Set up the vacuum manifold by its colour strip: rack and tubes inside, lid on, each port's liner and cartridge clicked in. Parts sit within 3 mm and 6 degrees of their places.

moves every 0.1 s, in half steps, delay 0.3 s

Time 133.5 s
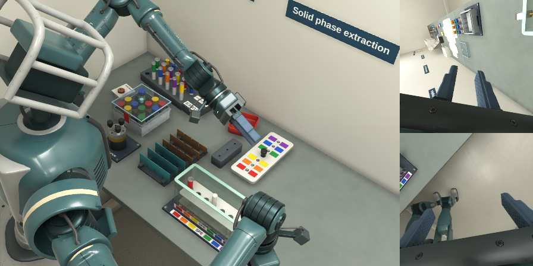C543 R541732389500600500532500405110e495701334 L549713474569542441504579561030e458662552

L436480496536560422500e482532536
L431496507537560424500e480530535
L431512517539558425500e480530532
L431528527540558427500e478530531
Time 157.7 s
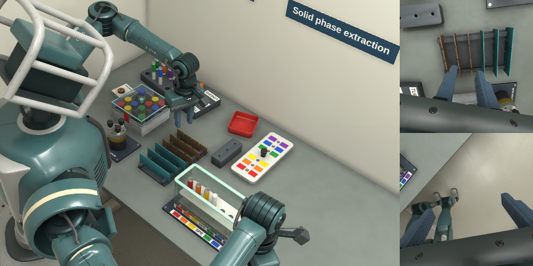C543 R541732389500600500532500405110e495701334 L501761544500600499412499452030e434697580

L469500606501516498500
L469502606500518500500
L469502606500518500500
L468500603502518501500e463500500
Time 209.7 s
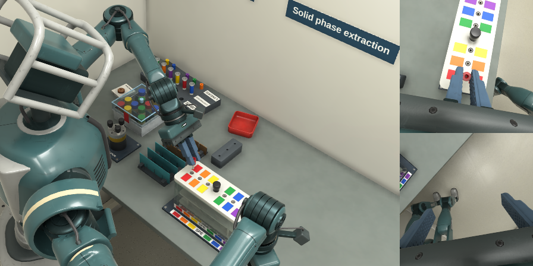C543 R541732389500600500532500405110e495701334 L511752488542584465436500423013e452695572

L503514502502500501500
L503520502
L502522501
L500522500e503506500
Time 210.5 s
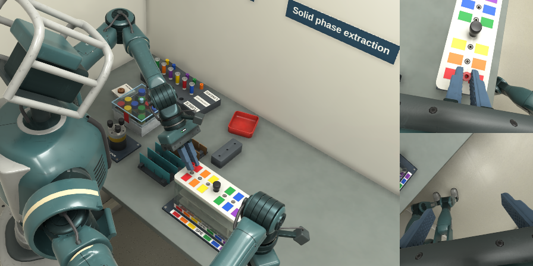C543 R541732389500600500532500405110e495701334 L512757489541584465436500423013e453697572

L500520500
hold
L500522503
hold
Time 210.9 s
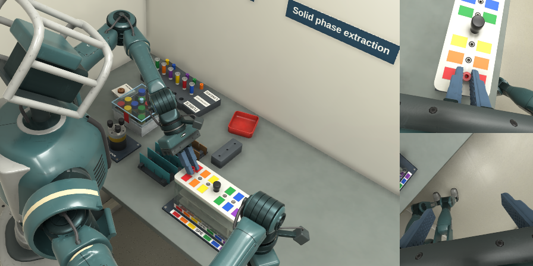C543 R541731389500600500532500405110e495701334 L512760488542584465436500424013e454699572

hold
L502510501
L502502501
L500500500
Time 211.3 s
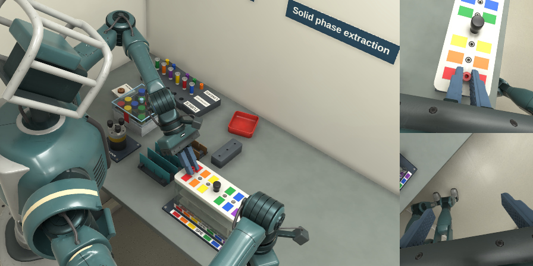C543 R541732388500600500532500405110e495701334 L512761488542583464435500424013e453699572

L500498500500500500512
hold
hold
L500500500
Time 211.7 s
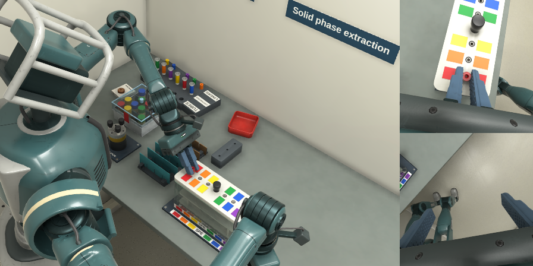C543 R541732388500600500532500405110e495701334 L512761488541584465436500424013e454699572

L500498500
L500484500
L500466503501500498503
L500452517502496501500
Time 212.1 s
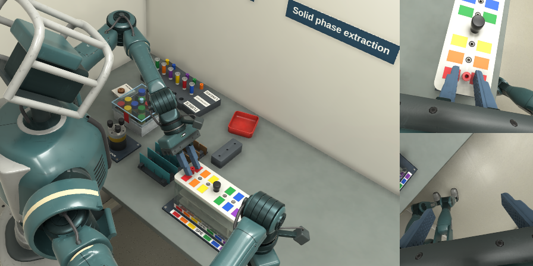C543 R541731389500600500532500405110e495701334 L512760489541584465436500424025e454699572

L502450538502490501500
L507470569499478502500e448486524
L509498597500470503500e436502531
L510512613500464503500e432514530
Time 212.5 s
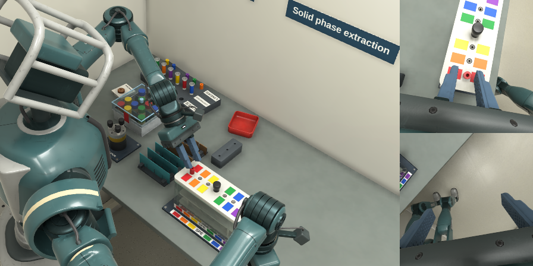C543 R541732388500600500532500405110e495701334 L512751492542584467438500421028e450695574

L509516615500464503500e431516527
L509516615500464503500e436512521
L511514616500464503500
L509512615500464503500
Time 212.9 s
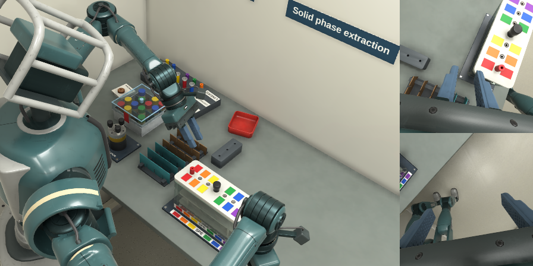C543 R541731389500600500532500405110e495701334 L513752511547585476456499410028e439695579

L508514616500464503500
L507514618500464503500
L507514613500466503500
L508514616500464503500
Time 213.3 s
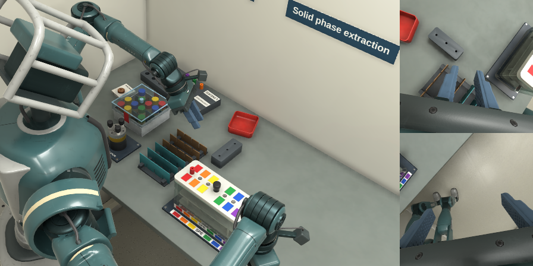C543 R541732389500600500532500405110e495701334 L515755535550586488480498402028e426699582

L508514616500464503500e479500502
L506514615500464503500
L507512613500464503500
L506514615500464503500
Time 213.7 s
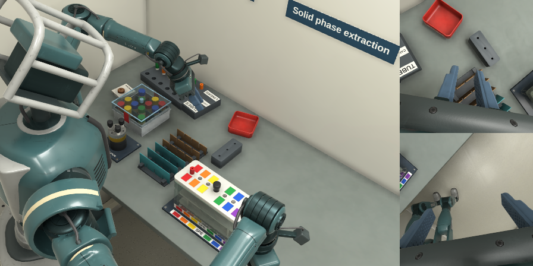C543 R541732389500600500532500405110e495701334 L516758560549587501506498400028e419701583

L507514613500464503500
L505514614500464503500
L506514612500464503500e524496497
L505514607502464501500
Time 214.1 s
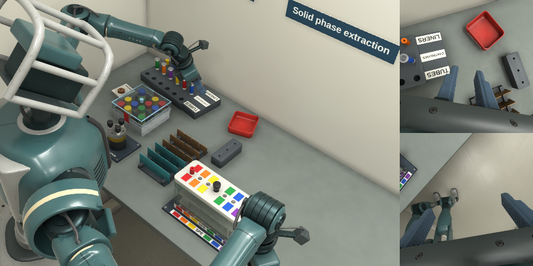C543 R541732389500600500532500405110e495701334 L517761585546588513532498405028e417702584

L505514597502464501500
L502520580500468503500
L503528564500472503500
L503554554502482501500
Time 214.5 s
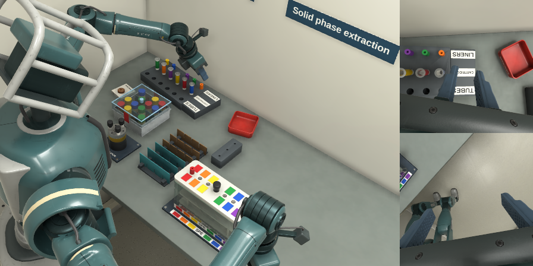C543 R541732389500600500532500405110e495701334 L517764610538589526558499419028e424702583

L505576545
L502570528500500500500
L501548513
L500522500
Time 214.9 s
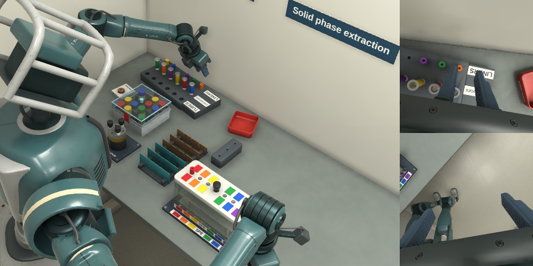C543 R541732388500600500532500405110e495701334 L518775623533589531569500428028e431706582

hold
L500500500
hold
L500500500
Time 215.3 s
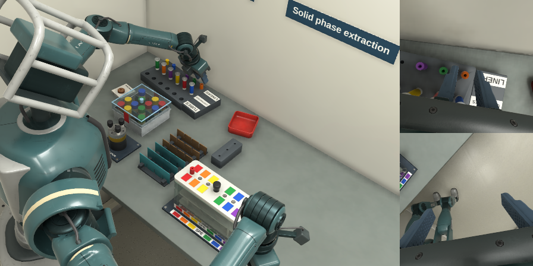C543 R541732388500600500532500405110e495701334 L518781624533589531569500427028e433709581

L501502498
L500516500
L502530501
L502536501
L500532500
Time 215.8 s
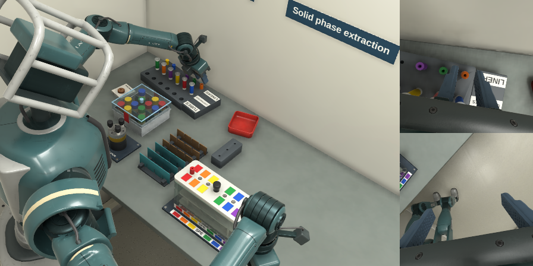C543 R541732389500600500532500405110e495701334 L518781624533589531569500427028e433709581

L498520499
hold
hold
L500500500500500500472
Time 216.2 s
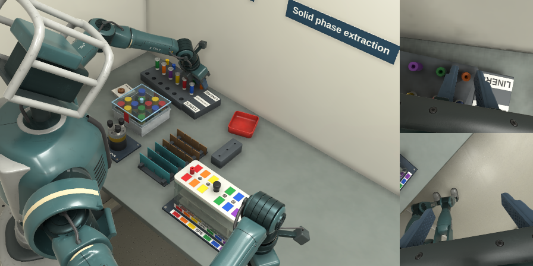C543 R541732389500600500532500405110e495701334 L518788624533589531569500427028e435712581

hold
hold
hold
hold
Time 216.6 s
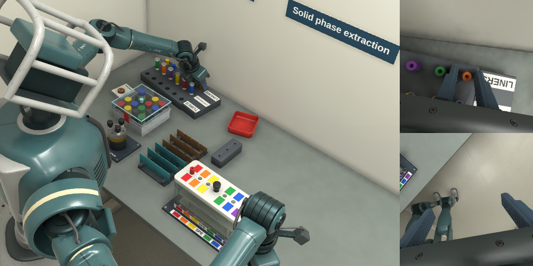C543 R541732389500600500532500405110e495701334 L518789624533589531569500427021e435712581

hold
L500498500
L502482501
L502462501
L501430498e485464507
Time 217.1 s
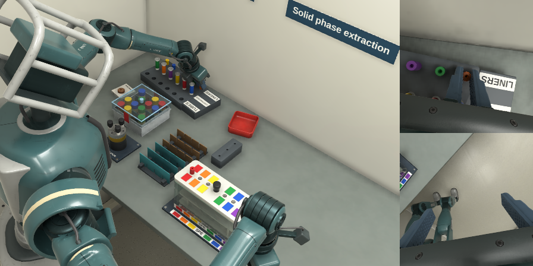C543 R541732389500600500532500405110e495701334 L518789624533589531569500427013e435712581

L500406493
L499398470
L498410447500504500500
L504436426500516500500
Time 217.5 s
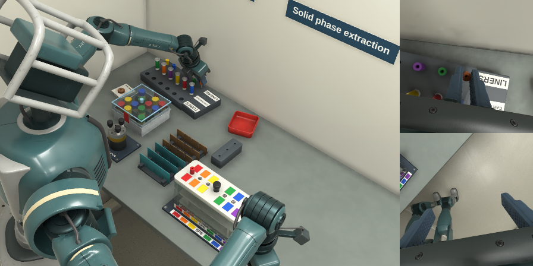C543 R541732389500600500532500405110e495701334 L518781624533589531569500427013e433708581

L503466414500528500500
L503484399502532501500
L504488387500532500500
L505490383499530502500
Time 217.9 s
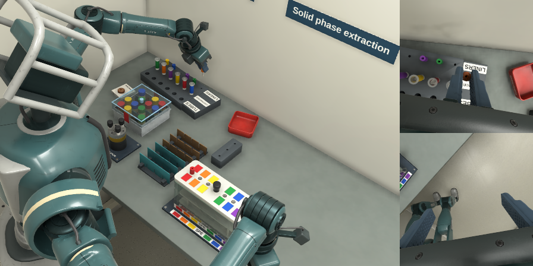C543 R541731388500600500532500405110e495701334 L518762614535589529565500424013e427701582

L505490383499528502500e501486498
L505490383500528500500
L503490382500528500500
L502490384498528499500
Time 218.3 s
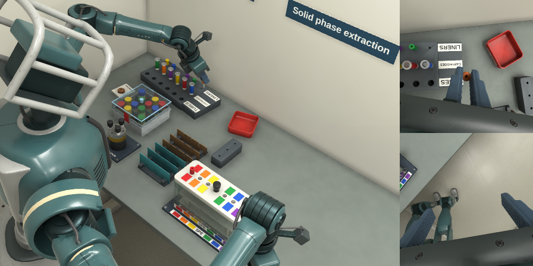C543 R541732389500600500532500405110e495701334 L519760591540589521546500411013e423701583

L502490381497528500500
L503492382499528502500
L504490380500530500500e543482489
L502490381500530500500
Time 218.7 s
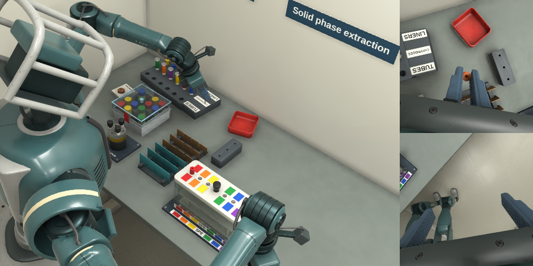C543 R541731389500600500532500405110e495701334 L520757567544589513527500404013e426699582

L501490385500528500500
L502492384499528502500
L503490382497528500500
L502490381498528499500e566484466
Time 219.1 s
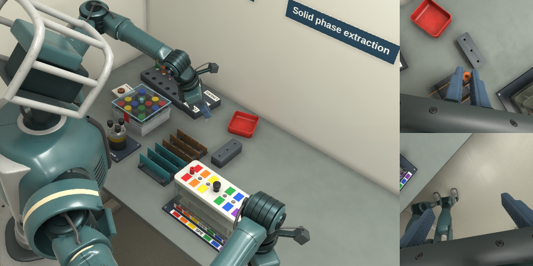C543 R541731389500600500532500405110e495701334 L521755542545589504507501400013e434696580

L500490382500528500500e566478463
L500490390500530500500
L498492393498530499500
L487500402498522499500
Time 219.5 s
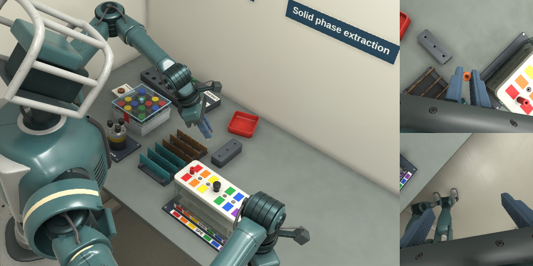C543 R541732389500600500532500405110e495701334 L522753517545589494486500401013e447693575

L478506410499512502500
L473510434500506500500
L476510458e523494475
L484506481
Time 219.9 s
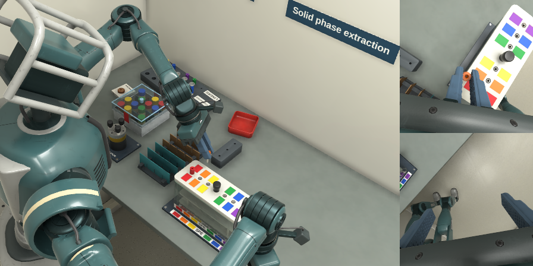C543 R541732389500600500532500405110e495701334 L521752492543589485466500406013e463691564

L495502494
L500502500499500502500
hold
hold
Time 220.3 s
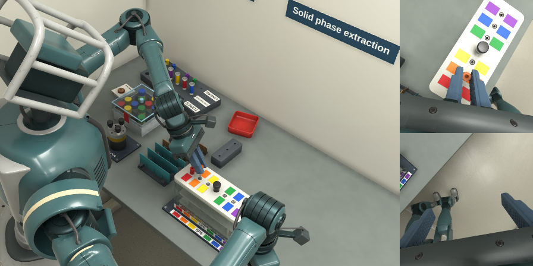C543 R541732389500600500532500405110e495701334 L517754484543589484465500406013e466690561

L502506501501500498500
L502514501
L500522500503500500500
L500524500
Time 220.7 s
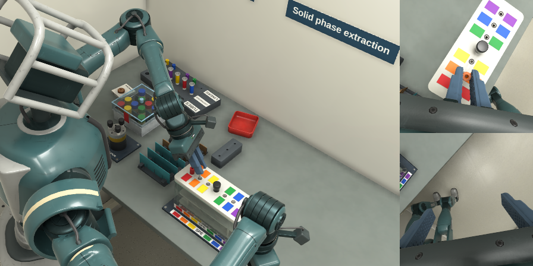C543 R541732389500600500532500405110e495701334 L517754484542589484465500406013e466691561

L500526500
L500524500
L500522500
L500520500
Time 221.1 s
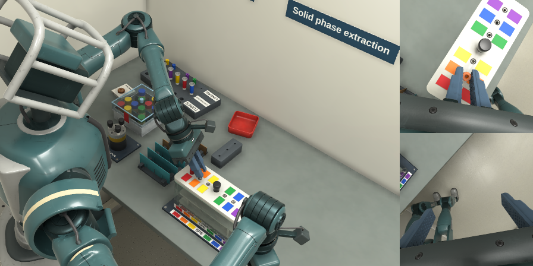C543 R541732389500600500532500405110e495701334 L517758484543589485465502406013e467693560

L500520500
hold
hold
hold
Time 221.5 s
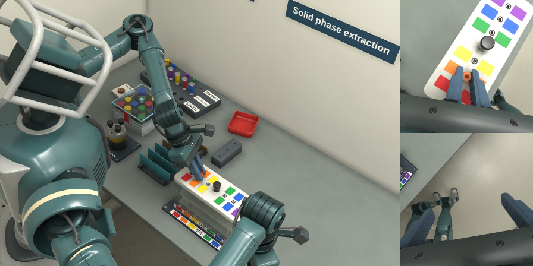C543 R541731389500600500532500405110e495701334 L517761484544588485465502406013e468695560

L500524500
L500528500
hold
hold
L500514500
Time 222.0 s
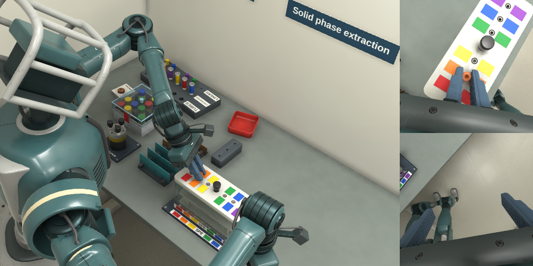C543 R541731388500600500532500405110e495701334 L517761484544588485465502406013e468695560

L500502500
L500500500
L500500500499500502512
hold
hold
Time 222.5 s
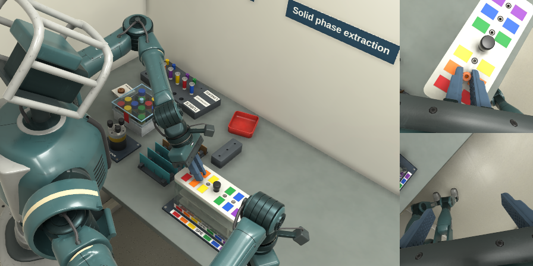C543 R541732388500600500532500405110e495701334 L517761484543589485465501406013e468695560

hold
L500496500
L500484500
L499468504501500498503e493474500
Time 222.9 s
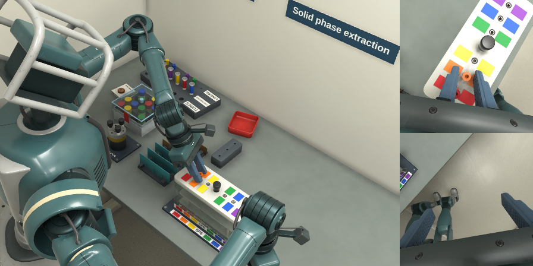C543 R541731389500600500532500405110e495701334 L517761484543589484465501406025e468695561

L497452522501496498500
L492446546501492498500
L489468578501486498500
L484496602501482498500
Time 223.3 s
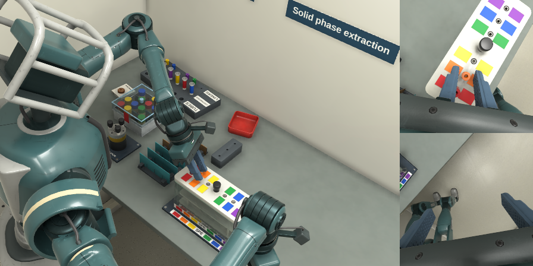C543 R541731389500600500532500405110e495701334 L517758484543589485465501406025e467692561

L483510613500480497500e410514561
L482512615500478497500
L481510612501478498500
L480510614502480497500
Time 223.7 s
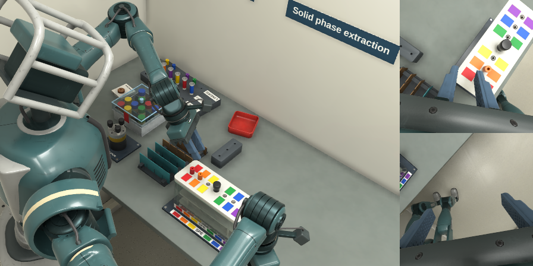C543 R541732388500600500532500405110e495701334 L515751499545588489474502404028e454690570

L482510615502480497500
L482510615501478498500e408520523
L482510615501478498500e410522516
L480510614501480496500e417524507
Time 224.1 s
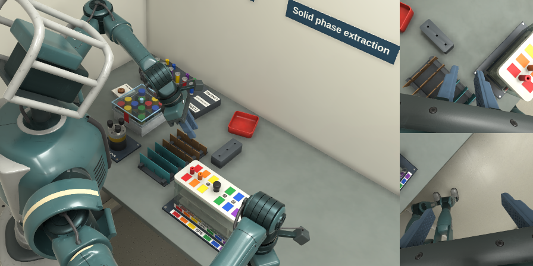C543 R541732388500600500532500405110e495701334 L510753523548587496489502401028e434695580

L480510614501480496500
L482510615501478498500
L481510616501478498500
L480510614502480497500
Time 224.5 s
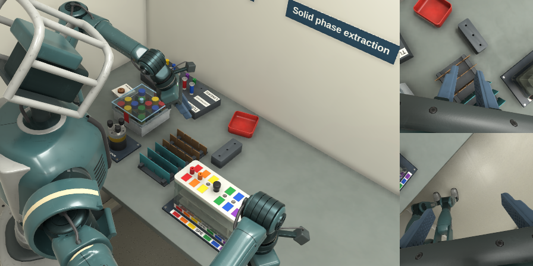C543 R541732389500600500532500405110e495701334 L506755547550586504504502400028e415700584

L480508614501480496500
L479508615500478497500
L481510616501478498500
L481510612502480497500
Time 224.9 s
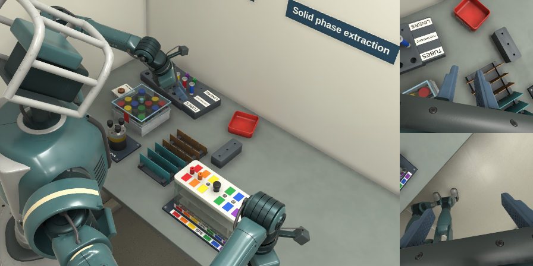C543 R541732389500600500532500405110e495701334 L501757571551585512519503402028e401704583

L480510614502480497500
L479508615501478496500
L479510613500478497500
L479510615500478497500
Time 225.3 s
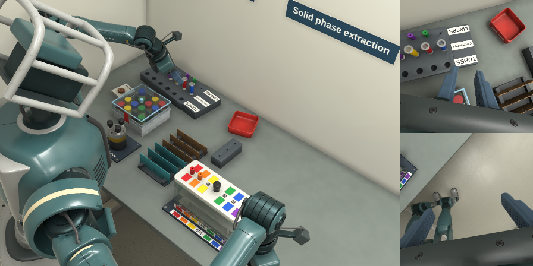C543 R541732389500600500532500405110e495701334 L496760598550584521535502406028e394706581

L481510612502480497500
L481510612502480497500
L480510611500480497500
Re499500502 L480512611500478497500e540492506
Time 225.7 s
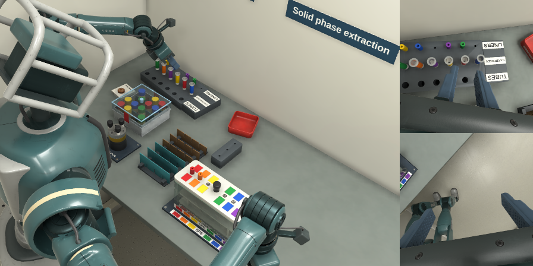C543 R541732389500600500532500405110e495701334 L491762622548583528549501413028e395706582

L483518603502476497500e548492505
L484528594502476497500e554498504
L486556571500486497500e555510505
L489578553
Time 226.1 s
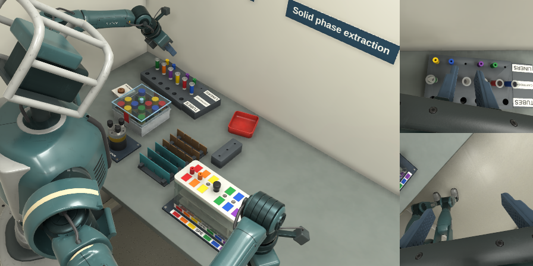C543 R541731389500600500532500405110e495701334 L487764643545582534560500420028e401706583

L495574531
L500552510
L500526500
hold
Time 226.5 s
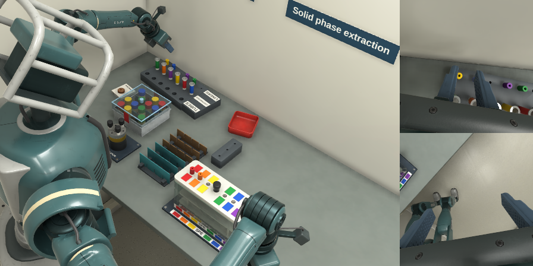C543 R541732388500600500532500405110e495701334 L484774659543581540568499427028e412708584

hold
hold
hold
L501514498
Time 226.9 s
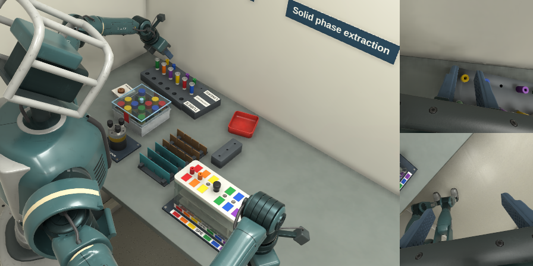C543 R541732389500600500532500405110e495701334 L483781661543581540568500427028e416711584

L501530498500498500500
L501538498
L500536500
L498522499
L500508500
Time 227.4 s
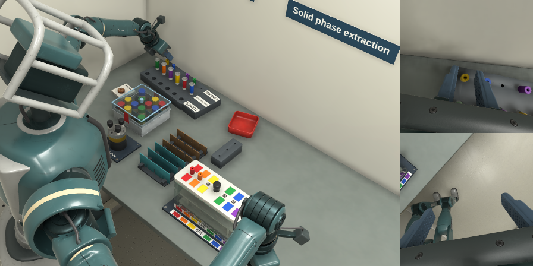C543 R541732389500600500532500405110e495701334 L484785661543581540569500427028e418713583

hold
L500500500500500500472
hold
hold
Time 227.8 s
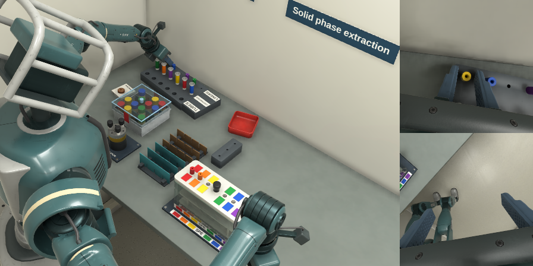C543 R541732389500600500532500405110e495701334 L484788661543581541569500428028e419714583

hold
hold
hold
L500496500
